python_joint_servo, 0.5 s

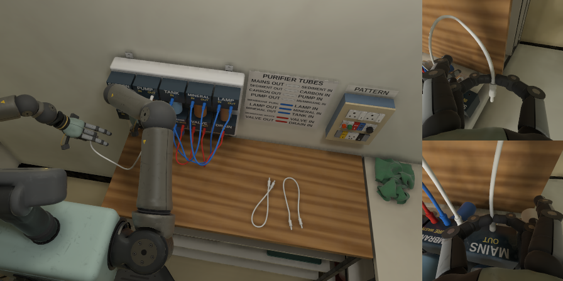R joints 115 -3 -130 75 -65 23 70, 633 -47 217, 17 -18 -97, -7 98 -19, 0, tips 0 -10 130, 23 79 145, 0 8 132, -23 79 145. L joints 115 54 -122 115 -46 11 60, 537 172 222, 19 -43 -88, 8 90 -42, 2, tips 0 12 129, 23 -77 145, 0 -7 130, -23 -78 145. Torso joints 774. Base. Camera -132 -415 1329, 56 8 -83, 16 -99 2
right.servo_j([2.014, -0.051, -2.262, 1.302, -1.130, 0.394, 1.225])
right.gripper.move(0.000)
right.move_thumb(0.000, -0.010, 0.130)
right.move_index(0.023, 0.079, 0.145)
right.move_middle(0.000, 0.008, 0.132)
right.move_ring(-0.023, 0.079, 0.145)
left.servo_j([2.010, 0.947, -2.128, 2.004, -0.797, 0.198, 1.053])
left.gripper.move(0.002)
left.move_thumb(0.000, 0.012, 0.129)
left.move_index(0.023, -0.077, 0.145)
left.move_middle(0.000, -0.007, 0.130)
left.move_ring(-0.023, -0.078, 0.145)
torso.move(0.774)
base.move(0.000, 0.000, 0.000)

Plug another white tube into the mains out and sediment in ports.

right.servo_j([2.015, -0.063, -2.265, 1.273, -1.126, 0.397, 1.211])
right.move_thumb(0.000, 0.011, 0.113)
right.move_index(0.023, 0.078, 0.145)
right.move_middle(0.000, -0.023, 0.103)
right.move_ring(-0.023, 0.079, 0.144)
left.servo_j([2.007, 0.945, -2.130, 1.998, -0.795, 0.201, 1.048])
left.gripper.move(0.000)
left.move_thumb(0.000, 0.001, 0.123)
left.move_middle(0.000, 0.009, 0.120)
base.move(0.000, 0.000, 0.001)
